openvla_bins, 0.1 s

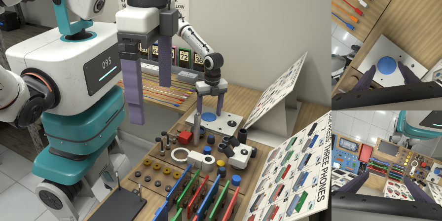R -24 -25 487, 2 83 55, 33 -53 78, 128. L 197 18 1179, 2 83 56, 97 -15 19, 82. Base. Camera 1503, -2 -83 -55

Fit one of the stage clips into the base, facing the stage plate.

128 128 128 128 128 128 255 123 123 119 128 122 124 163 128 128 128
